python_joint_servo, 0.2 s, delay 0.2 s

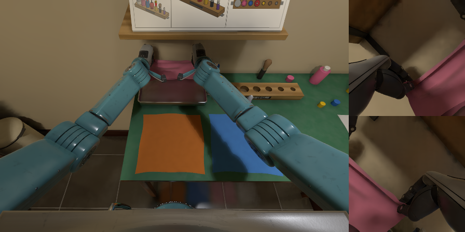R joints 51 0 -37 50 -34 -32 64, 738 -91 887, 58 -1 -81, 81 -1 58, 0, tips 15 30 123, 21 43 123, 4 44 124. L joints 48 3 -35 56 -30 -31 58, 731 105 887, 59 -1 -81, -81 1 -59, 0, tips 18 -46 122, 21 -59 126, 4 -52 123. Torso joints 319. Base. Head 0 57. Camera 134 0 1361, 54 0 -84, 0 -100 0
right.servo_j([0.889, 0.001, -0.653, 0.881, -0.590, -0.559, 1.111])
right.gripper.move(0.000)
right.move_thumb(0.015, 0.030, 0.123)
right.move_index(0.021, 0.043, 0.123)
right.move_middle(0.004, 0.044, 0.124)
left.servo_j([0.836, 0.044, -0.609, 0.978, -0.526, -0.545, 1.008])
left.gripper.move(0.000)
left.move_thumb(0.018, -0.046, 0.122)
left.move_index(0.021, -0.059, 0.126)
left.move_middle(0.004, -0.052, 0.123)
torso.move(0.319)
base.move(0.000, 0.000, 0.000)
head.move(0.000, 1.000)

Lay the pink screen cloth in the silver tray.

right.servo_j([0.884, -0.005, -0.649, 0.863, -0.618, -0.546, 1.134])
right.move_thumb(0.019, 0.063, 0.109)
right.move_index(0.017, 0.024, 0.112)
right.move_middle(0.005, 0.036, 0.118)
left.servo_j([0.833, 0.035, -0.602, 0.954, -0.555, -0.527, 1.029])
left.move_thumb(0.020, -0.072, 0.107)
left.move_index(0.020, -0.035, 0.114)
left.move_middle(0.005, -0.045, 0.119)
head.move(0.002, 1.000)
